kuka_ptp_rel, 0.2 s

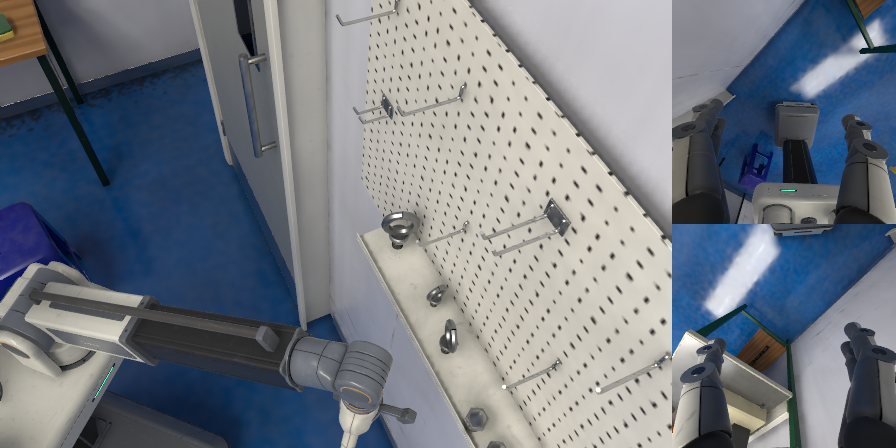R joints 0 113 267 0 -113 -90, 683 -170 1154, 0 0 -100, 0 100 0, 126, tips 0 -75 146, 12 74 147, -12 74 147. L joints 0 115 278 0 -115 90, 684 170 1181, 0 0 -100, 0 -100 0, 126, tips 0 75 145, 12 -74 147, -12 -74 147. Torso joints 621. Camera 751 -116 2254, -19 50 -85, 93 36 0

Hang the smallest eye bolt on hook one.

R: PTP_REL {A1 0.02, A2 0.11, A3 -0.1, A4 0.00, A5 -0.10, A6 -0.02}
L: PTP_REL {A1 0.06, A2 0.11, A3 -0.1, A4 0.00, A5 -0.10, A6 -0.06}
SET_torso({t1 14.5})
